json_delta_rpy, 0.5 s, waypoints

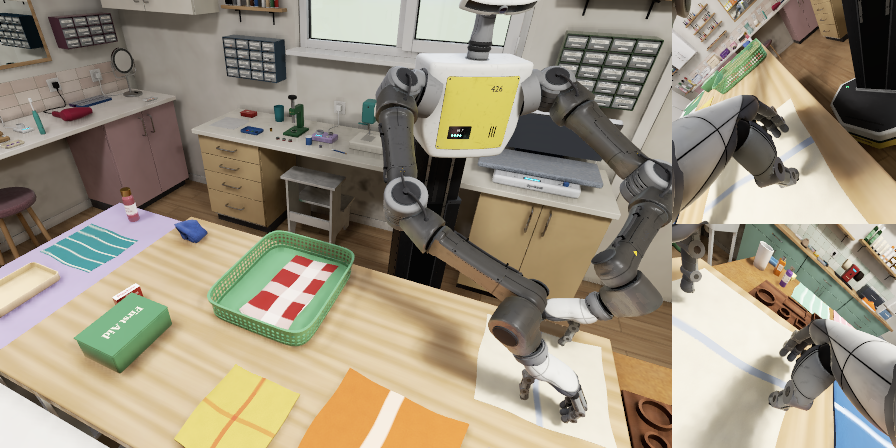R 772 -32 894, 1 3 -100, 53 85 3, 61, tips 12 12 134, 25 89 136, 7 90 135, -11 90 131. L 602 73 895, -2 -2 -100, 53 85 -3, 61, tips 12 -12 134, 25 -89 135, 7 -89 136, -11 -90 131. Base. Camera 1197 -554 1658, -83 11 -55, 12 99 2

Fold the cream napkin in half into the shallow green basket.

{"right": {"position": {"x": 0.0, "y": 0.3, "z": -23.0}, "rotation": {"roll": -0.4, "pitch": 0.0, "yaw": 0.4}, "thumb": {"thumb_x": -0.4, "thumb_y": -0.1, "thumb_z": -0.1}, "index": {"index_x": 0.0, "index_y": 0.2, "index_z": 0.0}, "middle": {"middle_x": 0.0, "middle_y": 0.1, "middle_z": 0.0}, "ring": {"ring_x": 0.0, "ring_y": 0.2, "ring_z": 0.0}}, "left": {"position": {"x": -0.6, "y": 0.2, "z": -23.3}, "rotation": {"roll": 0.1, "pitch": -0.4, "yaw": 0.6}, "grip": 0.59, "thumb": {"thumb_x": 0.1, "thumb_y": 0.0, "thumb_z": 0.0}, "index": {"index_x": 0.0, "index_y": -0.2, "index_z": 0.0}, "middle": {"middle_x": 0.0, "middle_y": -0.1, "middle_z": 0.0}, "ring": {"ring_x": 0.0, "ring_y": -0.2, "ring_z": 0.0}}, "base": {"forward": 0.4, "left": 0.3, "turn_left": 0.0}}
